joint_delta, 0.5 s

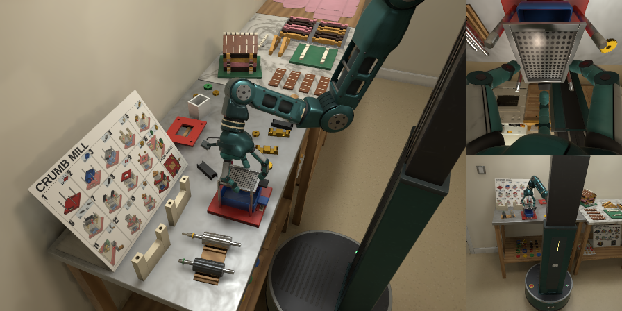R joints -32 7 108 30 -98 159, 299 227 987, -37 -5 -93, -34 -92 19, 77, tips 0 -53 152, 47 27 152, -29 16 150. Torso joints 837. Base. Camera 32 837 1700, 33 -64 -69, -89 -46 0

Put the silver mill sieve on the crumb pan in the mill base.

R499484433497574458486t500514499i483487498m500499500
